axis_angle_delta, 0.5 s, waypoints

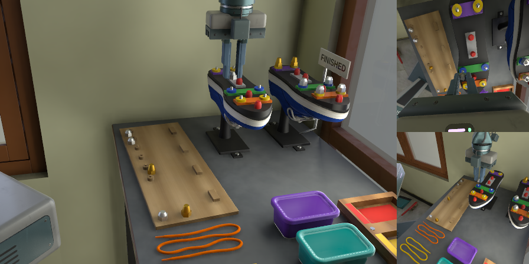R 603 -163 978, 1 -1 -100, 69 -72 1, 15. Base. Camera -107 -527 1229, 76 47 -44, 54 -84 3

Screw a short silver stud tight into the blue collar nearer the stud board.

position: 0.0 0.0 -1.3; gripper: 0.0
base: 0.0 0.0 0.0
